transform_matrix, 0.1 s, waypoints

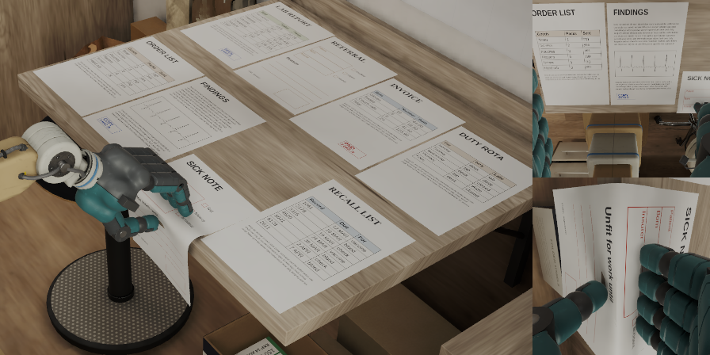R 445 -336 762, 69 1 -72, 72 0 69, 31, tips 0 -28 179, 43 29 183, 14 29 183, -14 29 183, -43 29 183. L 638 -49 1089, 0 0 -100, 0 -100 0, 156, tips 0 97 180, 43 -93 183, 14 -93 183, -14 -93 183, -43 -93 183. Camera -189 -1362 1728, 52 61 -60, 79 -62 5
right matrix: -0.005 0.719 0.695 0.445 1.000 0.001 0.006 -0.336 0.004 0.695 -0.719 0.762; gripper: 0.031; thumb: 0.000 -0.028 0.179; index: 0.043 0.029 0.183; middle: 0.014 0.029 0.183; ring: -0.014 0.029 0.183; little: -0.043 0.029 0.183
left matrix: 1.000 0.000 -0.003 0.638 0.000 -1.000 0.002 -0.049 -0.003 -0.002 -1.000 1.089; gripper: 0.156; thumb: 0.000 0.097 0.180; index: 0.043 -0.093 0.183; middle: 0.014 -0.093 0.183; ring: -0.014 -0.093 0.183; little: -0.043 -0.093 0.183

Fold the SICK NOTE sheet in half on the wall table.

right matrix: -0.006 0.714 0.700 0.446 1.000 0.001 0.007 -0.334 0.004 0.700 -0.714 0.763; gripper: 0.014; thumb: 0.000 -0.023 0.178; index: 0.043 0.028 0.183; middle: 0.014 0.028 0.183; ring: -0.014 0.027 0.183; little: -0.043 0.028 0.183
left matrix: 1.000 0.000 -0.002 0.638 0.000 -1.000 0.001 -0.050 -0.002 -0.001 -1.000 1.089
